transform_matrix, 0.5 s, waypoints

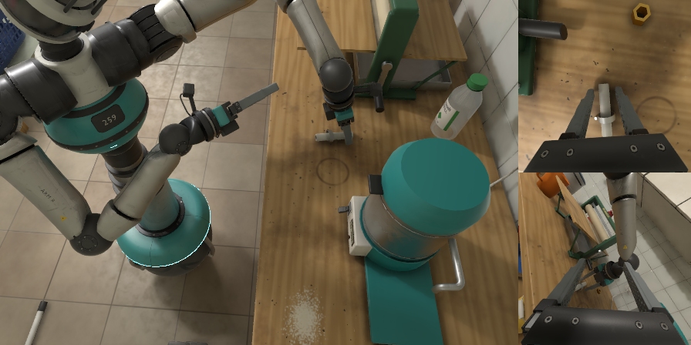R 247 304 194, 9 100 0, 59 -6 81, 72. L 376 481 22, 16 26 -95, 84 -54 -1, 40. Camera 669 -74 778, -40 34 -85, 65 76 -1
right matrix: -0.804 0.588 0.093 0.247 0.073 -0.057 0.996 0.304 0.590 0.807 0.003 0.194; gripper: 0.072
left matrix: 0.517 0.841 0.156 0.376 0.800 -0.540 0.262 0.481 0.304 -0.010 -0.952 0.022; gripper: 0.040

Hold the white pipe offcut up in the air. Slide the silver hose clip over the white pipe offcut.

right matrix: -0.804 0.588 0.093 0.247 0.073 -0.057 0.996 0.304 0.591 0.807 0.003 0.194
left matrix: 0.517 0.842 0.155 0.372 0.801 -0.539 0.260 0.474 0.302 -0.010 -0.953 0.083; gripper: 0.052
